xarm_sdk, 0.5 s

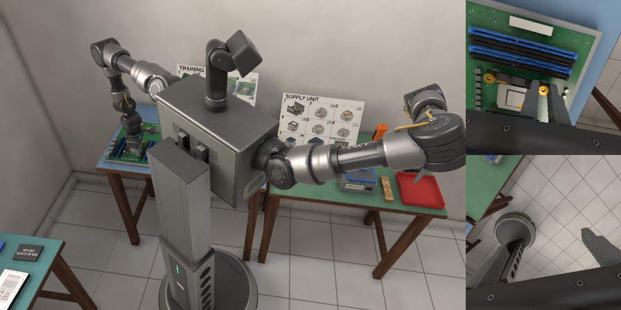R 400 -490 1321, 0 0 -100, 0 -100 0, 110. L 67 550 896, 0 0 -100, -81 -58 0, 14. Base. Camera -523 -547 2129, 53 44 -73, 67 -74 4
right.set_servo_cartesian([400.3, -489.6, 1320.9, -179.8, 0.1, 0.1])
right.set_gripper_position(850)
left.set_servo_cartesian([66.5, 550.4, 895.7, -180.0, 0.0, -54.5])
left.set_gripper_position(108)
base.move(0.0, 0.0, 0.0)

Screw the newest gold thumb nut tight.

right.set_servo_cartesian([400.5, -489.8, 1320.8, -179.8, 0.1, 0.1])
left.set_servo_cartesian([66.6, 550.2, 895.8, -180.0, 0.0, -66.1])
left.set_gripper_position(224)
base.move(0.0, 0.1, 0.0)
